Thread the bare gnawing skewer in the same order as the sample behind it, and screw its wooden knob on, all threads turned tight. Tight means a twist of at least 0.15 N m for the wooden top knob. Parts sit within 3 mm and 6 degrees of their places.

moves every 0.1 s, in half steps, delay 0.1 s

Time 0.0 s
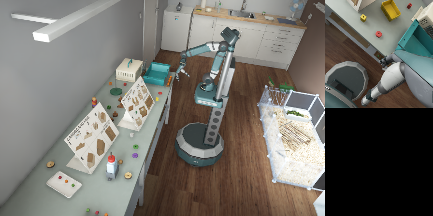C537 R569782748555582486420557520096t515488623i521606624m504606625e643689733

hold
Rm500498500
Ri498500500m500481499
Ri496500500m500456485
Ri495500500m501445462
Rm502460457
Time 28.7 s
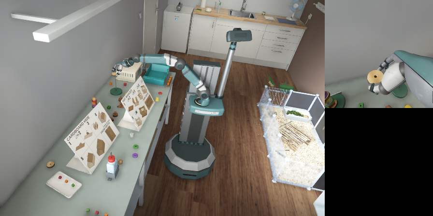C537 R414747690453576456431500572027t515517624i515573625m506545563e548711685

B459500500
B463500500
B468500500
B472500500
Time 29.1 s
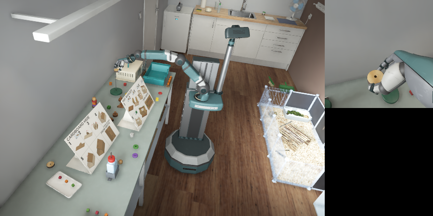C537 R415747707453576456431500572027t515517624i515573625m506545563e549711702

B477500500
B482500500
B487500500
B492500500
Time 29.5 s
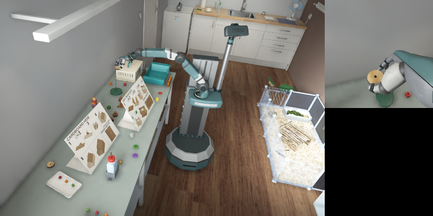C537 R415747715453576456431500572027t515517624i515573625m506545563e550711710

B497500499
B500500489
B500500472
R499500504 B500500457
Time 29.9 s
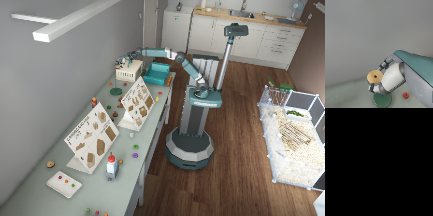C537 R415747723452577458434499575027t515517624i515573625m506545563e550711713

R501500506 B500500454
B500500463
R500498497 B500500481
hold
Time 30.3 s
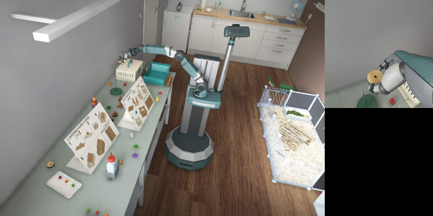C537 R417747744447576463442500582027t515517624i515573625m506545563e549711720

R500500497
hold
hold
hold
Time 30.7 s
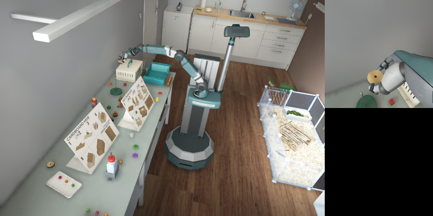C537 R417747743447576463442500581027t515517624i515573625m506545563e549711720

R501510498
R500524497
R499542494
R499558492500498500500
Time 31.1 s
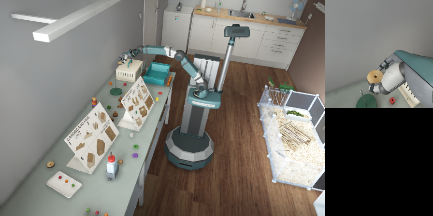C537 R417752743447576463442500581027t515517624i515573625m506545563e549711719

R499564492
R500562493
R501548496
R501532498
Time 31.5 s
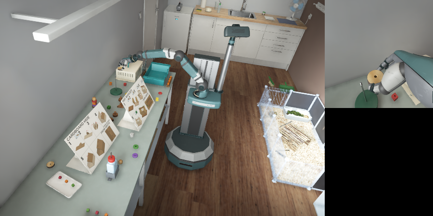C537 R417765741448576462441500581027t515517624i515573625m506545563e548712719

R501516498
hold
R500498500
hold
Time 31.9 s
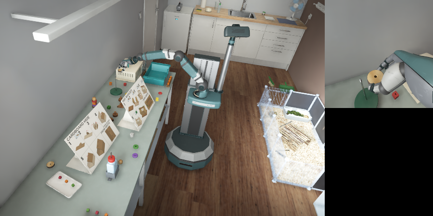C537 R417767741448576462441500581027t515517624i515573625m506545563e548713719

hold
hold
R490500493500498500500
R479502485500496500500
R471506476500496500500
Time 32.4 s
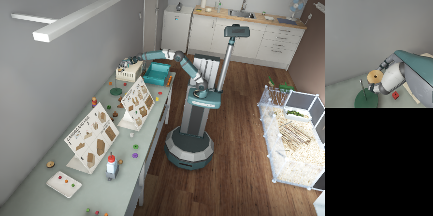C537 R415767740448576462440500580027t515517624i515573625m506545563e546714719

R467508474500496500500
R467510474500496500500
R471512476500496500500
R479514482
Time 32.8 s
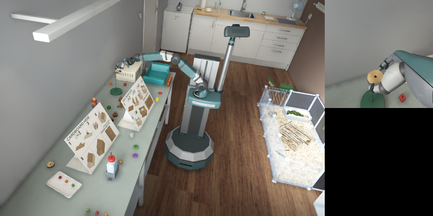C537 R408769735450577460438500578027t515517624i515573625m506545563e540721718

R487518488500498500500
R495516494
R498514499
R500512500
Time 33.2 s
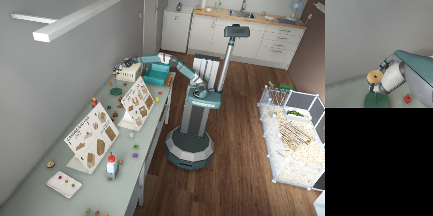C537 R406772732450577459437500577027t515517624i515573625m506545563e538723717

R500514500
R500518500
R500524500
R500534500
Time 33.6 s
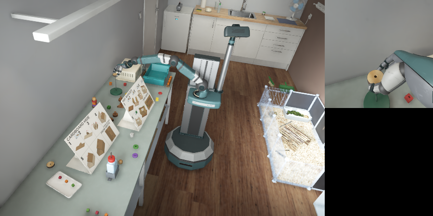C537 R406776732450577459437500577027t515517624i515573625m506545563e538724718

R500544500
R500556500
R500566500
R500570500
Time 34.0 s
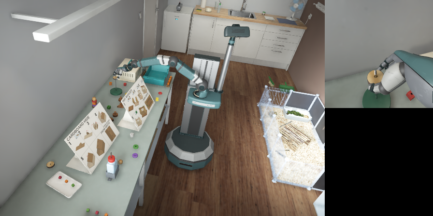C537 R406787732450577459437500577027t515517624i515573625m506545563e536727718

R500572500
R500570500
R502570501
R502568501
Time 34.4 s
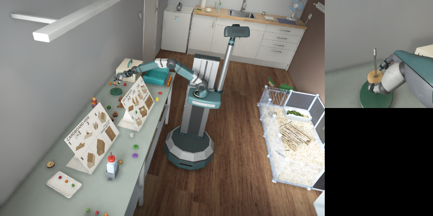C537 R405802732450577459437500577027t515517624i515573625m506545563e533733719

R500564500
R500548500
R500532500
R502518501
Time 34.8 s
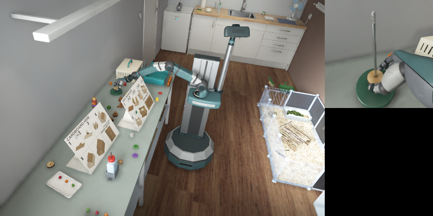C537 R406815732450577459437500577027t515517624i515573625m506545563e530739719

R502514501t501510499i501490499
Rt500503500i500497500
Rt500499500i500501500
Rt500497500i500503500
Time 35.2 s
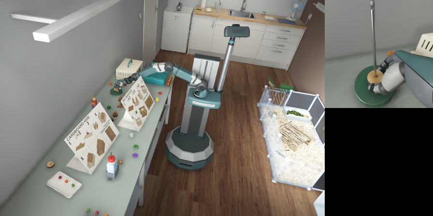C537 R406817732450577459437500577028t515516624i515575625m506545563e530740719

Rt500495500i500505500
Rt500493500i500508500m500499505
Rt500496500i500506500m500499506
Rm500500506
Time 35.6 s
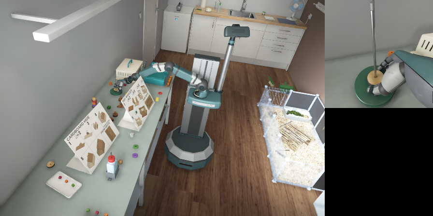C537 R406817732450577459437500577038t514510624i515582625m506544567e530740719

Rm500500506
Rt501501500m500500505
Rm500500504
Rm500500502
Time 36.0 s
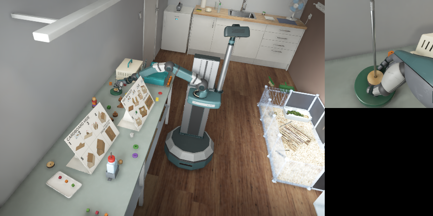C537 R406817732450577459437500577037t515511624i515583625m506544573e530739719

hold
R500498500
R506488505
R515476513500502500500
R529460524500504500500
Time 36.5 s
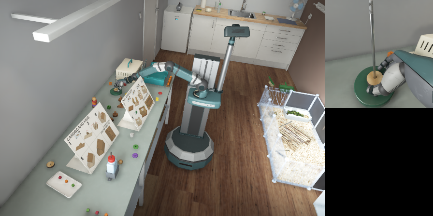C537 R407815734450577460437500578037t515511624i515583625m506544574e531737719

R542450534500506500500t500504500i500496500
R552450548501508498500
R555460560502508497500
R552484571507504490500t500504500i500496500
